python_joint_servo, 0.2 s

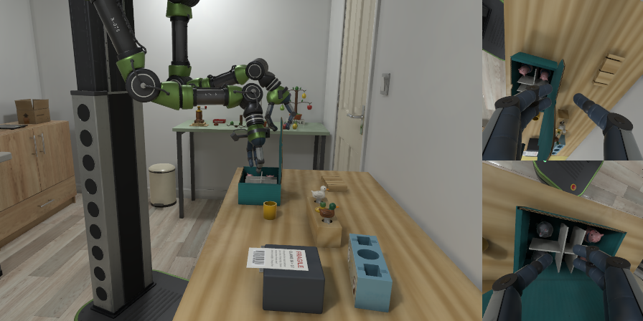R joints -40 14 76 -28 -86 -87, 473 73 119, -6 21 -98, -63 75 20, 30, tips 0 -24 145, 12 24 146, -12 23 146. L joints 5 -9 118 -12 -65 -147, 494 257 233, 18 -13 -97, 84 54 8, 32, tips 0 25 145, 12 -24 147, -12 -24 147. Torso joints 803. Base. Camera 923 -987 423, -42 87 -24, 90 44 1
right.servo_j([-0.691, 0.241, 1.330, -0.496, -1.498, -1.522])
right.gripper.move(0.030)
right.move_thumb(0.000, -0.024, 0.145)
right.move_index(0.012, 0.024, 0.146)
right.move_middle(-0.012, 0.023, 0.146)
left.servo_j([0.081, -0.160, 2.067, -0.216, -1.127, -2.568])
left.gripper.move(0.032)
left.move_thumb(0.000, 0.025, 0.145)
left.move_index(0.012, -0.024, 0.147)
left.move_middle(-0.012, -0.024, 0.147)
torso.move(0.803)
base.move(0.000, 0.000, 0.000)

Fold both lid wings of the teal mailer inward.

right.servo_j([-0.574, 0.186, 1.523, -0.344, -1.393, -1.975])
right.gripper.move(0.032)
right.move_thumb(0.000, -0.025, 0.146)
left.servo_j([0.081, -0.161, 2.068, -0.217, -1.127, -2.567])
left.move_thumb(0.000, 0.025, 0.146)
left.move_middle(-0.012, -0.023, 0.147)
